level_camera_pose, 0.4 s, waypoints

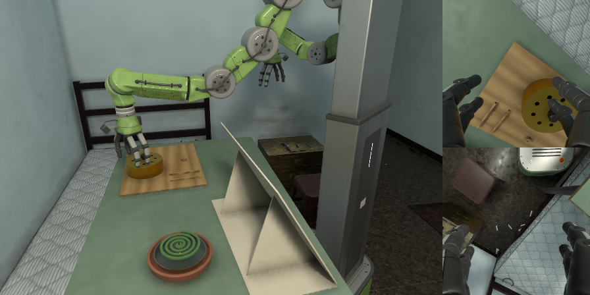R 251 320 1623, 0 100 0, -70 0 -71, 126, tips 18 -74 147, 18 74 147, -18 74 147, -18 -74 147. L -315 432 973, 1 100 -1, -71 1 71, 99, tips 18 58 147, 18 -57 146, -18 -58 146, -18 57 146. Base. Camera 554, -1 39 92, 100 3 0
R563580656500600500430500429126t500500500i500500500m500500500r500500500 L421608493501600499429501571099t500500500i500500500m500500500r500500500 B500500500

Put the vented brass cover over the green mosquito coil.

L418608520501600500435501576099t500501500
